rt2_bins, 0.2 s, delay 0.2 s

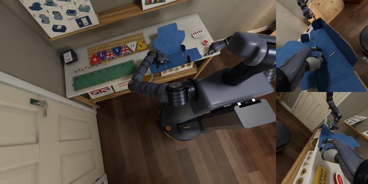R 457 -304 778, 13 28 -95, -4 96 28, 0, tips 33 78 94, 28 110 122, 6 40 64, -10 38 59, -22 38 55. L 505 130 759, 13 -3 -99, -6 100 -4, 0, tips 32 -78 94, 28 -113 120, 6 -40 64, -10 -37 58, -22 -38 54. Base. Camera -86 407 1806, 33 2 -94, -24 -97 -10

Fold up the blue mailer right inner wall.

0 127 123 115 138 105 122 255 128 128 128 128 128 128 128 128 128 128 128 128 128 128 128 128 128 128 128 128 128 255 128 128 128 128 129 128 128 128 128 128 128 128 128 128 128 128 128 128
